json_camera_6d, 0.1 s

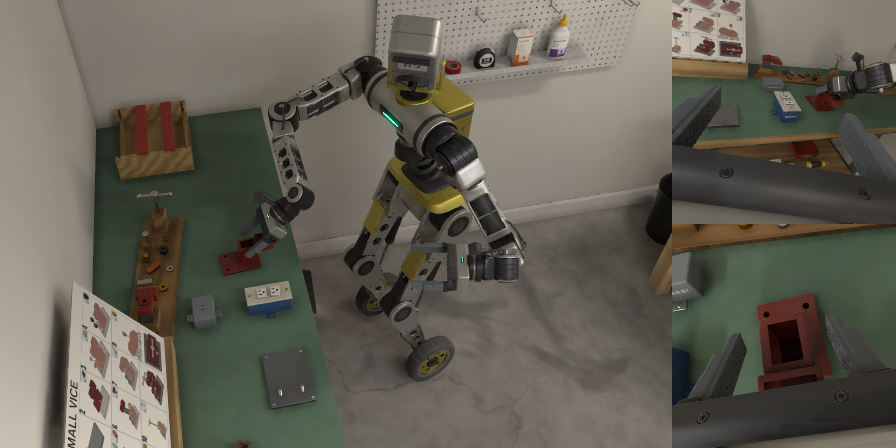R -250 53 1941, -74 61 30, -29 -68 67, 75. L 192 100 1650, -99 -2 11, 9 -68 73, 110. Base. Camera 1497, 0 -70 -71
{"right": {"position": [-0.250, 0.053, 1.941], "rotation": [-0.612, -0.411, -0.675, -0.286, -0.681, 0.674], "gripper": 0.075}, "left": {"position": [0.192, 0.100, 1.650], "rotation": [-0.063, -0.734, -0.676, 0.093, -0.679, 0.729], "gripper": 0.110}, "base": [0.000, 0.000, 0.000]}

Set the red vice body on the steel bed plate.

{"right": {"position": [-0.250, 0.054, 1.941], "rotation": [-0.613, -0.411, -0.675, -0.288, -0.680, 0.675], "gripper": 0.075}, "left": {"position": [0.192, 0.100, 1.649], "rotation": [-0.062, -0.735, -0.676, 0.093, -0.678, 0.729], "gripper": 0.110}, "base": [0.000, 0.000, 0.000]}
